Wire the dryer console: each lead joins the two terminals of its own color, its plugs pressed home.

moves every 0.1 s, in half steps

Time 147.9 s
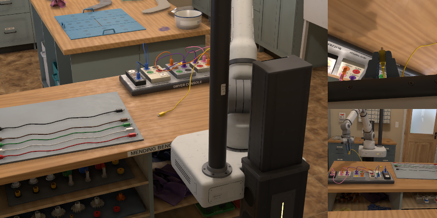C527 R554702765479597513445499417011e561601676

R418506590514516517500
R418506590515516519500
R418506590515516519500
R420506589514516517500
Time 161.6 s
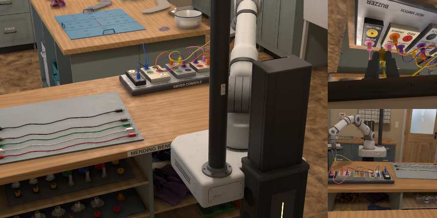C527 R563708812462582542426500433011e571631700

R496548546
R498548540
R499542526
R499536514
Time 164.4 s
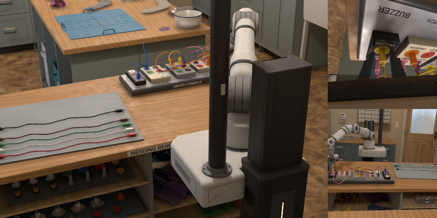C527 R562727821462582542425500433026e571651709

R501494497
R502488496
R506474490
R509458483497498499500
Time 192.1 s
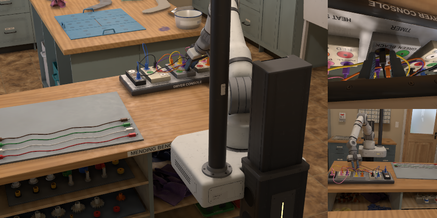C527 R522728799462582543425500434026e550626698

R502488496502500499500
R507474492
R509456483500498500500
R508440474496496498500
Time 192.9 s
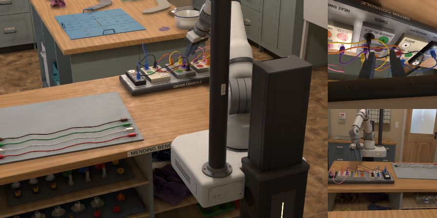C527 R521706784467589531432500426026e550610686

R436476412478476473500
R423492406476472470500
R419498401477470467500
R417500402478470466500
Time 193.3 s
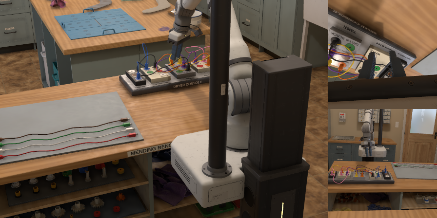C527 R504704764484598510449501414026e539605679

R417500402480472465500
R417500402482472464500
R415498403484472463500
R415498403486472464500
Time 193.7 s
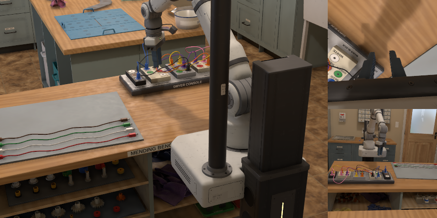C527 R485703743511599497469501405026e524605673

R415500403488472463500
R415500403490472462500
R415500403493472463500
R416502405494472462500
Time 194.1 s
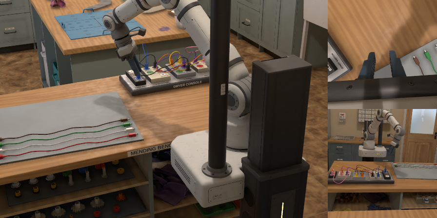C527 R467703721539592497490501400026e506609666

R417504407496472461500
R424518415500472463500
R434534425501474465500
R446554437502476467500
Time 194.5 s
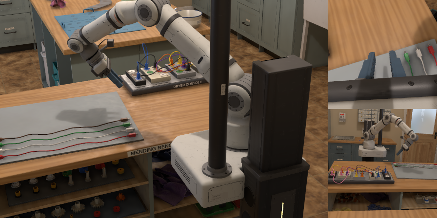C527 R451709703563577507511500401026e488621657

R455574450504476466500
R465582458506478469500
R471576466506480474500
R478558473505484481500
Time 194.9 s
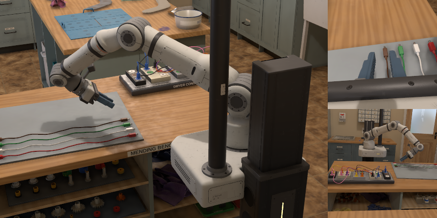C527 R443725695576561521527500404026e473639651

R486540483502490487500
R492522491501494495500
hold
R500500500500500500500
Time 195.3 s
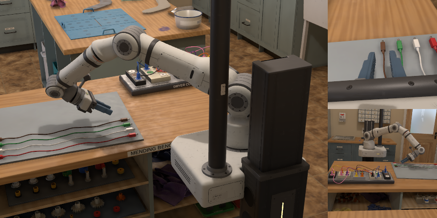C527 R442729693578557525530500405026e469646649

hold
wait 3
R502500499
hold
R502498499
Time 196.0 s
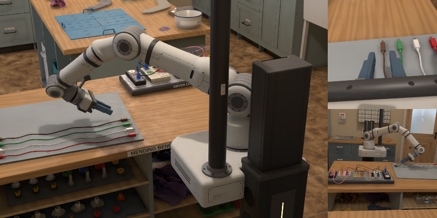C527 R442729693578558525530500405026e469646649

hold
hold
R509508504
R523516508
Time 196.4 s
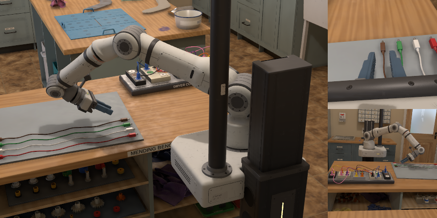C527 R443730693578557525530500405026e469646649

R536528511
R546536513
R544538512
R534532511
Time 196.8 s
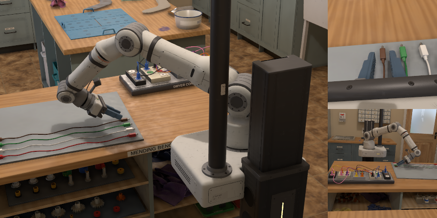C527 R452737696578557525530500405026e471644652

R520524507
R511516503
hold
hold
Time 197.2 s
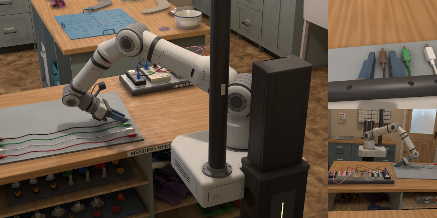C527 R455741697578557525530500405026e471645653

hold
R500502500500500500474
hold
hold
hold
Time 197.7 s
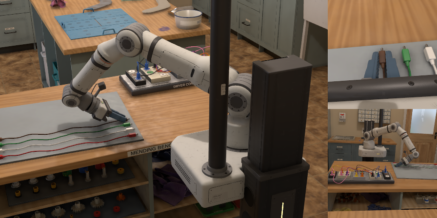C527 R455741697578557525530500405012e471645653

hold
hold
R500498500
R498488501
R499470505499504505500
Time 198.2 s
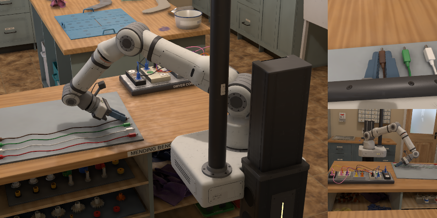C527 R454739697578558524530500405011e471644653

R501452513496510514500
R502434524493520527500
R502420536491530542500
R505408545493538552500
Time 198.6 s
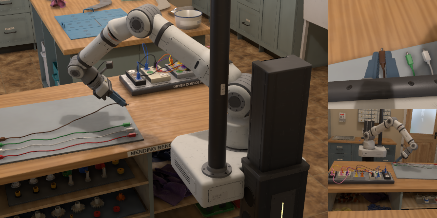C527 R455724703564576508512501401011e481630657

R506404552496544558500
R508408558501546562500
R507416565507544561500
R510432575512542558500
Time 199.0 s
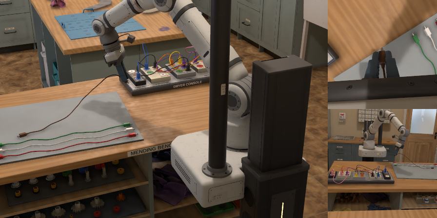C527 R456704717524597495479501402011e502611662

R510452591515540554500
R511472604518540552500
R511488613521538548500
R512496618526536545500
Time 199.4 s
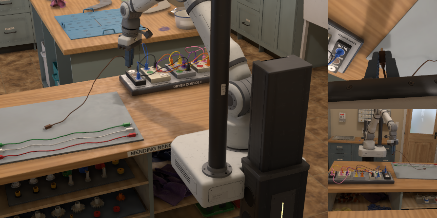C527 R459699740486599508451500413011e516604666

R510502619528536541500
R509508612528534537500
R508516603527528531500
R508524590524522526500
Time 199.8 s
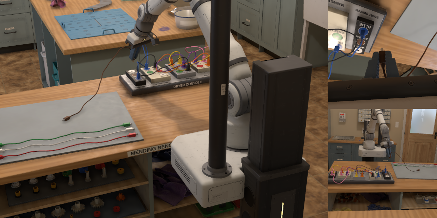C527 R461701764466588532432500427011e522606673

R503526574518518520500
R501526555513512511500
R501520534508508507500
R500510516505504504500
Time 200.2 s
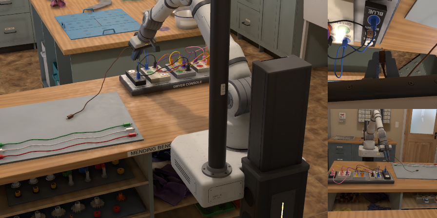C527 R462705775462582542425500434011e522611678

R500502504
hold
hold
hold
hold
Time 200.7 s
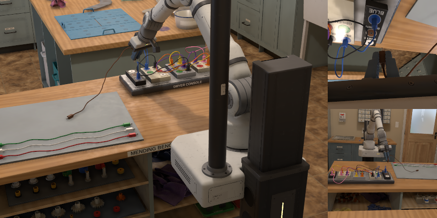C527 R462705775462582543425500434011e522611679

R497502499
hold
R499500498
hold
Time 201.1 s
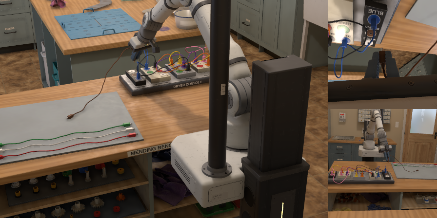C527 R462706775462582543425500434011e522611679

hold
R499508507
R498518517
R497530531
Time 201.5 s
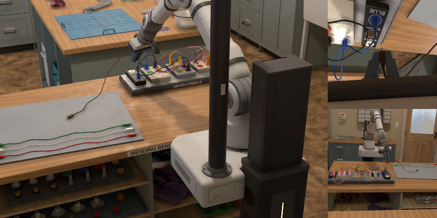C527 R461708778462582543425500434011e521613680

R499538542
R498546545
R498546540
R499542526
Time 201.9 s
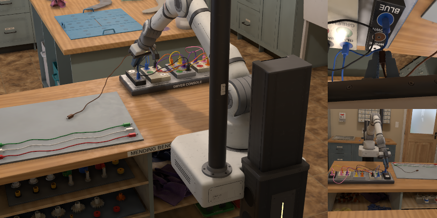C527 R461718787462582543425500433011e519624688

R501536513
R500526504
R501518502
R500508500
